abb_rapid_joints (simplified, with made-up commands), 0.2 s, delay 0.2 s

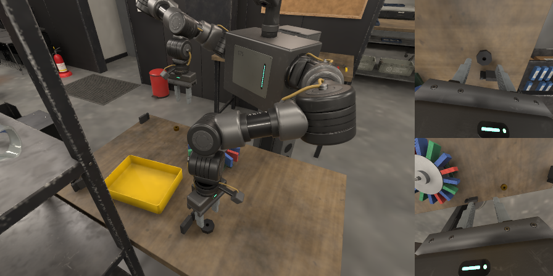R joints 123 19 -101 130 -69 24 -7, 387 -120 207, 0 1 -100, 48 -88 0, 42. L joints 105 37 -117 91 -72 12 68, 563 331 73, 0 0 -100, 96 27 0, 55. Torso joints 715. Base. Camera 768 651 641, -43 -67 -60, -83 55 -1
T_ROB_R: MoveAbsJ [123.4,19.5,-101.4,129.8,-69.2,23.8,-7.2], v10, fine, tool0;
T_ROB_R: g_MoveTo 41.8;
T_ROB_L: MoveAbsJ [105.3,37.4,-117.2,90.6,-72.1,11.8,67.8], v10, fine, tool0;
T_ROB_L: g_MoveTo 54.8;
Set_torso [715.2];
Set_base [0.0,0.0,0.0];

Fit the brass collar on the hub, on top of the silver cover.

T_ROB_R: MoveAbsJ [114.6,28.7,-108.4,134.5,-70.6,10.9,-14.5], v300, fine, tool0;
T_ROB_L: MoveAbsJ [105.3,37.4,-117.2,90.7,-72.1,11.9,67.8], v10, fine, tool0;
